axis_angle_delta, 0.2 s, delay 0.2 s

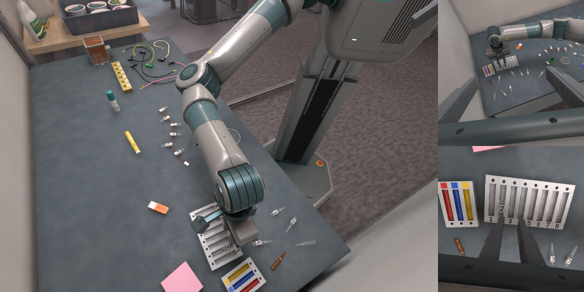R 664 -369 46, 0 0 -100, -85 -52 0, 25. L 461 -70 498, 29 -71 -64, -92 -39 1, 128. Camera 852 -386 652, -62 -7 -78, -14 99 2

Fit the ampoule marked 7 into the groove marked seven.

right position: -10.8 0.2 1.0; rotation: 0.01 0.02 -1.00 7.1
left position: 0.0 0.0 0.0; rotation: -0.07 -0.93 0.35 0.1
